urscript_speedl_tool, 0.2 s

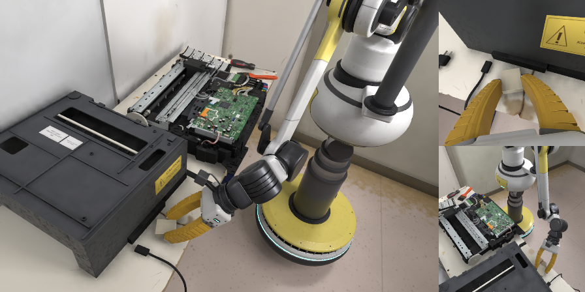R -54 670 430, -73 68 -3, -5 0 100, 38. Camera 683, 7 67 74, 99 -10 0

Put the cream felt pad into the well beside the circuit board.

speedl(in_tool([0.076, 0.003, -0.069, 0.00, 0.00, 0.00]), a=5)
rq_move(170)
